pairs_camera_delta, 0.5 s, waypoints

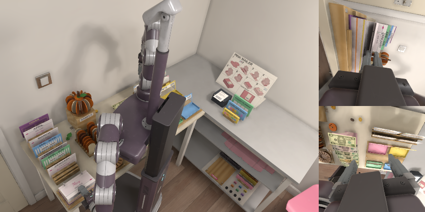R -102 -244 1710, -14 69 71, 43 -60 67, 94. L -418 448 1375, -70 -43 57, -1 -79 -61, 12. Base. Camera 1434, 13 -69 -71

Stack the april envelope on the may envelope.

R: position x=+0 y=+0 z=+0 | L: position x=+14 y=-2 z=-18 rotation rx=-0.7 ry=-0.1 rz=-0.2 | base forward=+0 left=+0 turn_left=+0.0
